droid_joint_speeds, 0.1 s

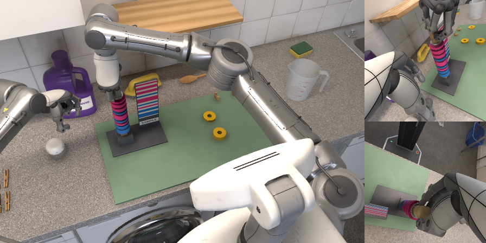R joints 104 17 -69 58 110 -97 -94, 691 83 302, 45 -12 -89, -82 34 -46, 26, tips 15 29 134, 26 70 135, 7 72 135, -11 44 67. L joints 71 72 -57 104 106 -58 7, 653 236 245, -18 -19 -97, -72 69 0, 23, tips 15 -23 122, 17 -78 124, 7 -48 80, -11 -44 71. Torso joints 797. Camera -78 221 1054, 57 -28 -77, -41 -91 3

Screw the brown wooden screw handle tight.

[0.07, 0.01, -0.18, -0.04, -0.06, 0.39, 2.01, 0.89, 0.000, -0.020, 0.001, 0.002, 0.010, 0.001, 0.000, 0.012, 0.001, 0.000, 0.012, -0.019, 0.00, 0.00, 0.00, 0.00, 0.00, 0.00, 0.00, 0.78, 0.000, 0.000, 0.000, 0.000, 0.000, 0.000, 0.000, 0.000, 0.000, 0.000, 0.000, 0.000, -0.002]
